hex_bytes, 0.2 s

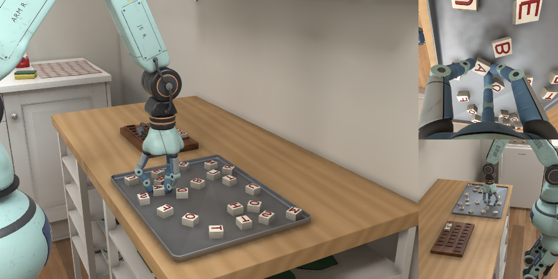R -111 472 1013, -1 100 0, 98 1 22, 21, tips 0 -34 147, 9 6 147, -10 5 147. Base. Camera 1377, 0 33 94, 100 1 0

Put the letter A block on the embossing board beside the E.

8097FF77D800800800F3B800800800800800800800800800800800800
